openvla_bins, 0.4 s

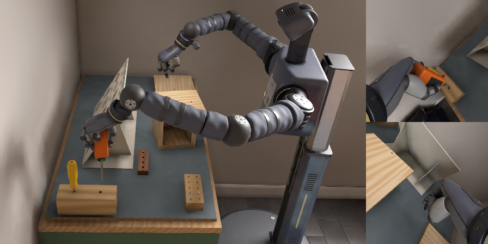R -69 -204 1899, -8 83 55, -93 15 -35, 0, tips 21 44 80, 17 47 124, 6 44 74, -10 40 66, -22 38 60. L -258 72 1334, -9 84 54, 98 16 -8, 32, tips 33 -20 123, 22 -71 126, 5 -64 124, -10 -43 56, -22 -42 51. Base. Camera 1093, 8 -83 -55

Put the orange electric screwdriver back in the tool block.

128 128 128 128 128 128 0 128 128 128 128 128 128 128 128 128 128 128 128 128 128 128 122 148 131 128 125 126 47 128 128 128 128 128 128 128 128 128 128 128 128 128 128 128 128 128 128
